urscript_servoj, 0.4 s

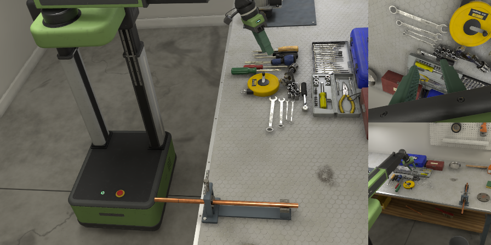R joints -86 208 -9 -66 -31, 151 826 230, 18 39 -90, -84 -41 -35, 40. Torso joints 844. Camera 1557 883 1186, -71 -22 -67, -16 98 -15
servoj([-1.4946, 0.208, -0.1635, -1.1547, -0.5443])
rq_move(163)
set_torso([0.844])

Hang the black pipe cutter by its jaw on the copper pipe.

servoj([-1.6191, 0.267, -0.1593, -1.1515, -0.9958])
